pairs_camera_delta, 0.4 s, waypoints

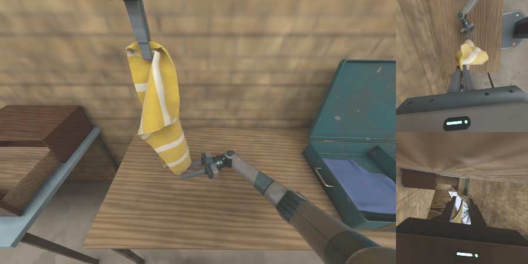R -78 200 734, -96 24 -18, 29 64 -71, 37. L -129 -203 384, 0 58 81, 0 81 -58, 7. Base. Head 0 42. Camera 724, 0 -74 -67

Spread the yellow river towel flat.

R: position x=-15 y=-4 z=-11 rotation rx=+0.0 ry=+0.1 rz=+0.1 | L: position x=+0 y=+0 z=+0 grip=-1 | base forward=+0 left=+0 turn_left=+0.0 | head pan=+0.1 tilt=+0.1
